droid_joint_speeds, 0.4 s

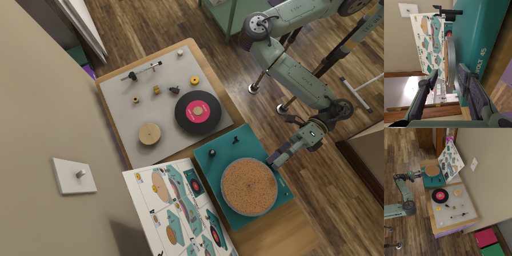R joints 31 88 -99 120 0 -98 8, 832 163 81, 98 -16 -11, -11 2 -99, 45. Torso joints 617. Base. Camera 1047 31 683, -19 -22 -96, -67 75 -4

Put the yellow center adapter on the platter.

[0.17, 0.06, 0.04, 0.13, 0.09, 0.04, -0.10, 0.63, 0.000, 0.000, 0.000, 0.000]
